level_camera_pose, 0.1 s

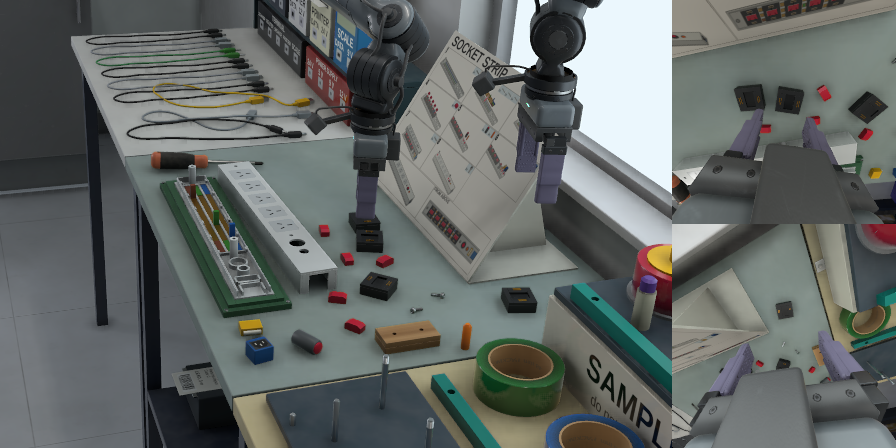R 306 584 1351, 0 100 0, 10 0 -99, 94. L 82 710 1522, -1 100 0, -2 0 -100, 58. Base. Camera 786, 2 44 90, 100 -5 0
R577646588500600500510500401094 L521678630499600500498500400058 B500500500

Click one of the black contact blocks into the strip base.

R576646588500600500510500401094 L524681629499600500500500400058
